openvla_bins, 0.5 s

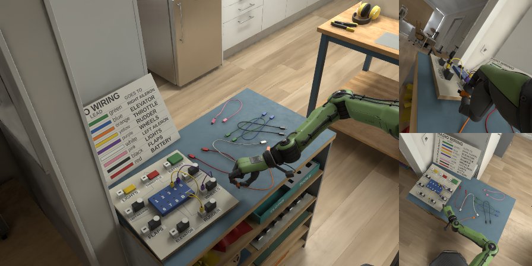R 130 185 1328, -45 74 51, -88 -28 -37, 2, tips 18 34 107, 18 57 108, 7 45 63, -10 43 57. Base. Camera 1941, -4 -75 -66

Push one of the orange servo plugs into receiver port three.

127 133 123 111 186 160 0 128 128 128 128 128 128 128 128 128 128 128 128 128 128 128
